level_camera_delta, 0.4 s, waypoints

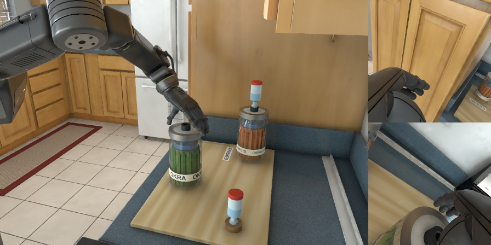R 8 328 765, 0 100 -1, 85 -1 -52, 81, tips 13 -20 98, 17 99 99, 3 99 100, -10 100 97, -24 96 80. L -263 149 1177, 42 60 -68, -79 -13 -60, 81, tips 13 10 103, 18 -89 104, 3 -89 105, -11 -90 102, -24 -88 86. Base. Camera 509, 0 38 93, 100 0 0

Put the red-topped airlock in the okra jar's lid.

R520460460487464504500t499500500i500500500m500500500r500500500l500501500 L499500500500500500500 B500500501
